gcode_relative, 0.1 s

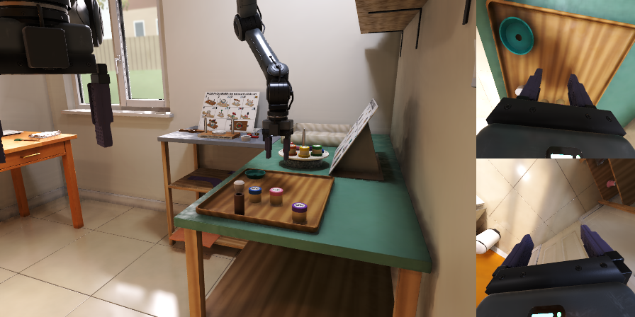R 442 -400 306, 0 0 -100, 0 100 0, 94. L 131 306 109, 0 0 -100, 91 42 0, 51. Base. Camera 834 -465 374, -74 62 -26, 65 76 -2

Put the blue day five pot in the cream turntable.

T2 G91 G1 X8.3 Y-22.5 Z-3.7 A0.0 B0.0 C1.1 S52.0
